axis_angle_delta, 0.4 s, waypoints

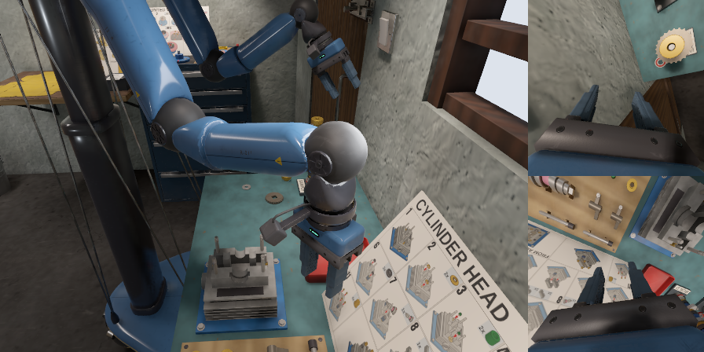R 461 -535 174, 0 -1 -100, -61 80 0, 43. L 600 7 301, 52 -22 -82, -68 47 -56, 60. Base. Camera 375 -883 589, 0 84 -54, 100 -1 -2

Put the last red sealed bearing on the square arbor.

right position: 0.0 -0.5 -0.3; rotation: 1.00 -0.06 0.00 0.4
left position: 0.0 -0.5 0.0; rotation: 0.99 -0.11 0.09 0.4
base: 0.0 -0.2 0.0
